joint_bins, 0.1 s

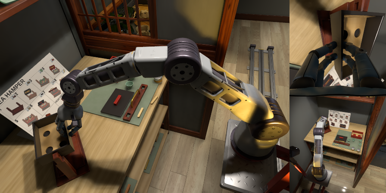R joints -16 44 65 17 49 -40, 1049 272 190, 32 32 -89, 60 66 45, 2, tips 18 -8 146, 18 10 147, -18 10 147, -18 -8 146. Torso joints 338. Base. Camera 513 559 856, 31 -61 -72, -93 -36 -10

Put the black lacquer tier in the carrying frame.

128 132 132 129 122 126 0 128 128 128 128 128 128 128 128 128 128 128 128 128 128 128 128
